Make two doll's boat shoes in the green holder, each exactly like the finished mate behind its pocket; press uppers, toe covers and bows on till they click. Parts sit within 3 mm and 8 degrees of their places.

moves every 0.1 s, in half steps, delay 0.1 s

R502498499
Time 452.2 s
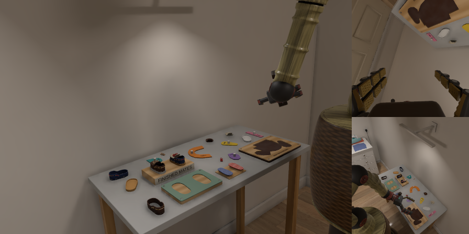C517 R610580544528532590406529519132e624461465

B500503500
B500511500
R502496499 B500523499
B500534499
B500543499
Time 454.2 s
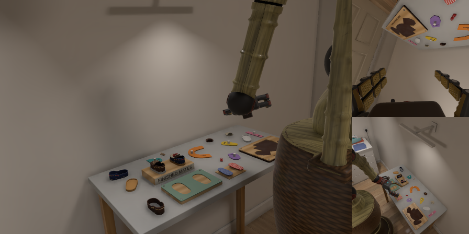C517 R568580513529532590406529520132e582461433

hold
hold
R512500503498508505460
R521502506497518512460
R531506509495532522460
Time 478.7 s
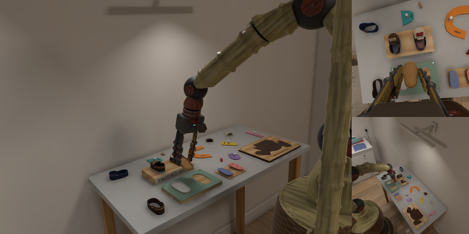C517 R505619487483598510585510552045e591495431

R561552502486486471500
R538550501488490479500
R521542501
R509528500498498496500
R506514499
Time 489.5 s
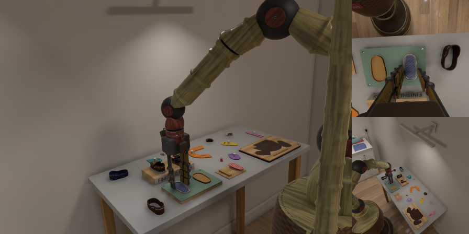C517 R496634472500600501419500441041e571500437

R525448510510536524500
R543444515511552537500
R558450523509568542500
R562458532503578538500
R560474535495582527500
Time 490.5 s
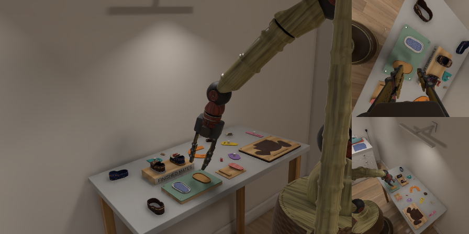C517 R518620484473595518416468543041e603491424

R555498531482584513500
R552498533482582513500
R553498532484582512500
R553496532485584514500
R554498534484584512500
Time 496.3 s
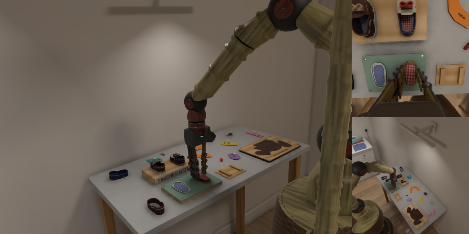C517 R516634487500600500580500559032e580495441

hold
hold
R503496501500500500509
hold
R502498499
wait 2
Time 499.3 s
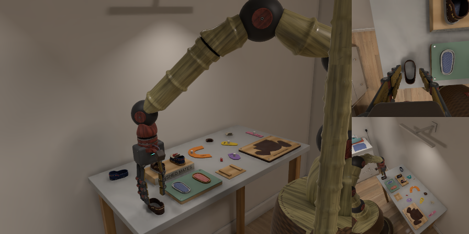C517 R475631449500600500582500557054e558500430

R502506499
R502514499
R501522497
R501520497500502500500
R502518499
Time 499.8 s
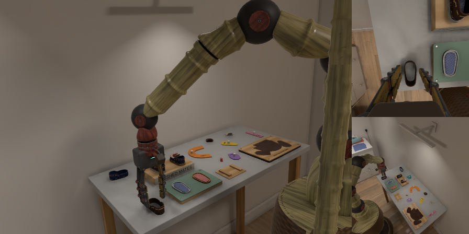C517 R475635449500600500582500557054e557501431

R504514498501502502491
R504510500501500502500
R504504498
hold
hold
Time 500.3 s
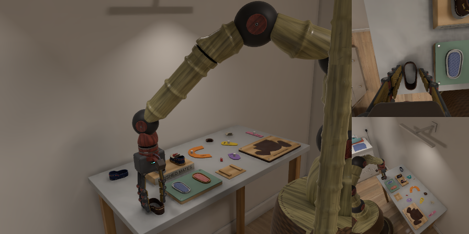C517 R475638448500600500583500556051e555503431

R503496501500500500481
hold
hold
R502496499
hold
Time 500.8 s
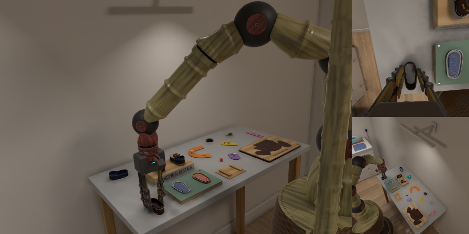C517 R475638449500600500583500556036e555503431

hold
hold
hold
R502480499
R505460502501500502500
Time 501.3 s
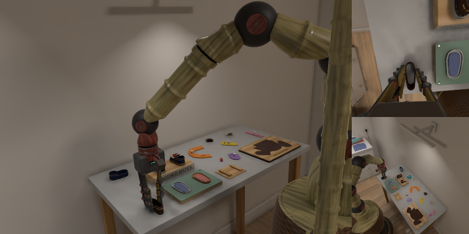C517 R475638448500600500583500556030e555503431

R515436513503500510500
R534426528504498518500
R557432552507496519500
R575454572507496514500
R576484579502496499500
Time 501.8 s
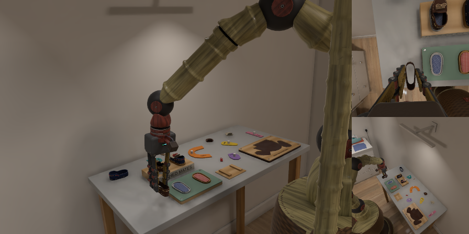C517 R483623456489599504581507558029e570494430

R566506572497498486500
R549526559495498480500
R537534544495498480500
R526534525496498487500
R512526512
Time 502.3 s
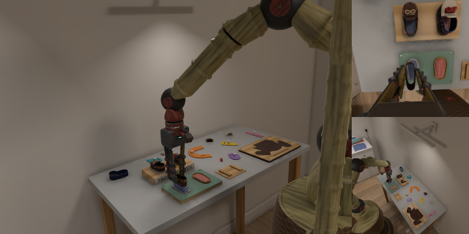C517 R496628471499600500581501559030e573494436

R505514502
hold
hold
hold
hold
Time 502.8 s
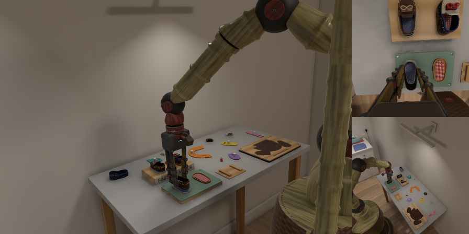C517 R496631472500600500580500559036e570495438

R502502499500502500497
R502506499500504500500
R503510501
R503508501500502500507
R504508498
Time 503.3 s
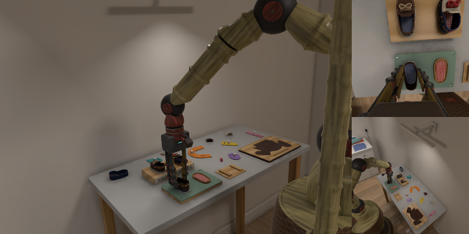C517 R496632472500600500582500558038e569496438

R504504498
hold
hold
R502500499500500500510
R502500499500500500509
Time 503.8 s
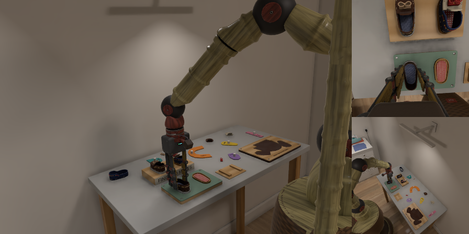C517 R496633472500600500582500558040e569497438

hold
hold
R503490501
R501478502
R499474507500498500500
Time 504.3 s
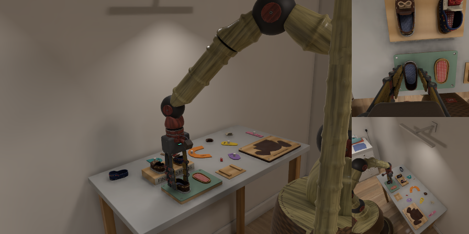C517 R496633472500600500582500558048e569497438

R495478512
R495488512500498500500
R495492507501498502500
R501496502
hold
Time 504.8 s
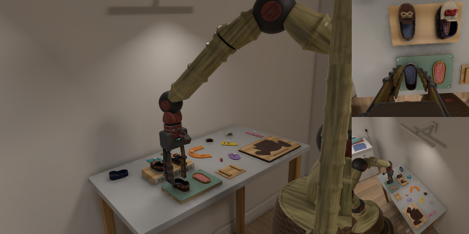C517 R495630474500600500581500559048e569496439

R504496500500500500473
hold
hold
hold
hold
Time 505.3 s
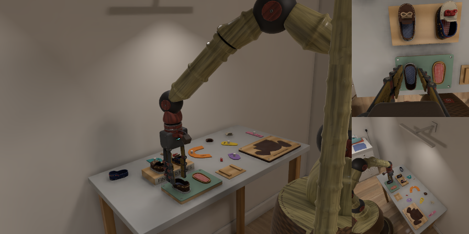C517 R495630475500600500581500559043e569496439

hold
hold
hold
R502500499
R502504499
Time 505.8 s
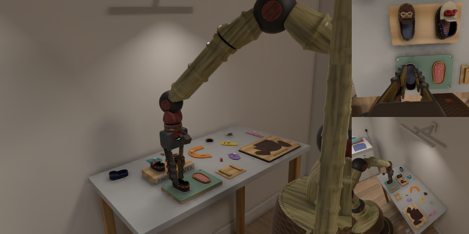C517 R495630474500600500581500559021e569496439

R502508499
R502510499
R504514498
R504520498
R504524498
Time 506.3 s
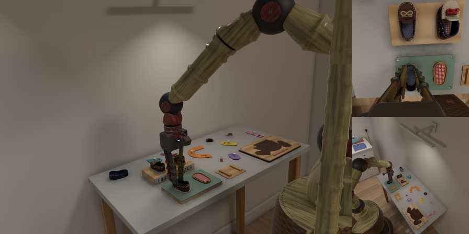C517 R495631475500600500581500559021e568496439

R504528498
R504530498
hold
hold
R505512497
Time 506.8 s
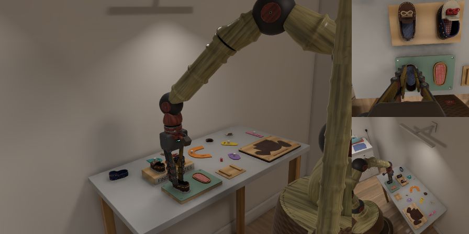C517 R495631475500600500581500559022e567497439

R504490498500502500532
R496454502502510504500
R485420510506522513500
R464408522510538531500
R439426534512554543500
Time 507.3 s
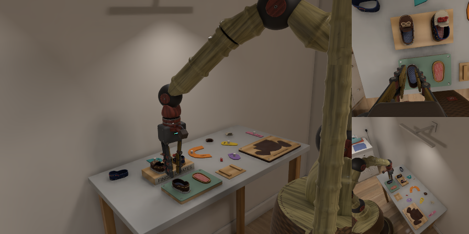C517 R492622476495600503586503551030e572494437

R420456546508566545500
R409478551501570539500
R406494550491572531500
R406496550482574522500
R407498552478574515500
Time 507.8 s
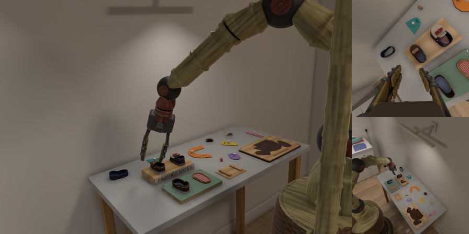C517 R470614487469594515594532495054e574493437

R407498552476572510500
R414504547476566501500
R421508543476558492500
R428518540478552486500
R437528535480544483500
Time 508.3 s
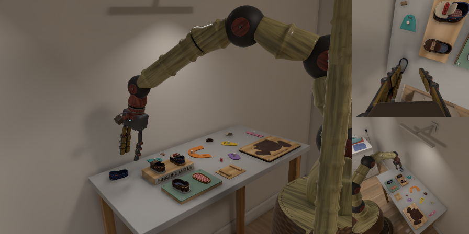C517 R448615499478597512575525438054e552504447

R446536531481538480500
R456540524483532479500
R467548518488528479500
R478548511492520484500
R491540504496510493500
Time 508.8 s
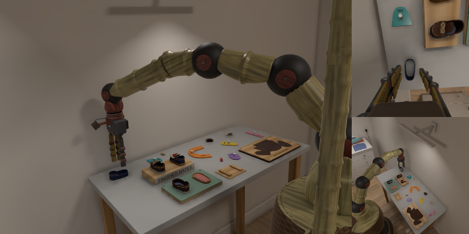C517 R435626506499600501554502416054e529526459

R500522500
R504506500
R504498500501500502500
hold
R502498499
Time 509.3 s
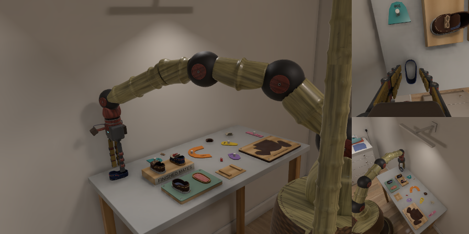C517 R435631506500600500552500415054e526532461

R502498499
R504502498
R505512497
R506518499
R506522499
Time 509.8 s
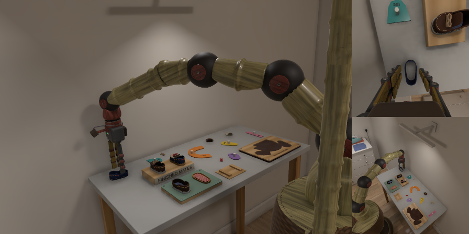C517 R435633506500600500552500415054e525533461

R504518500
R504514498501500502491
R504508498
hold
R504498498
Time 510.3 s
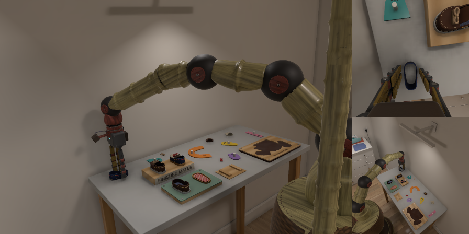C517 R435638506500600500552501415052e525535461

hold
R502498499500500500485
R503496501
hold
hold
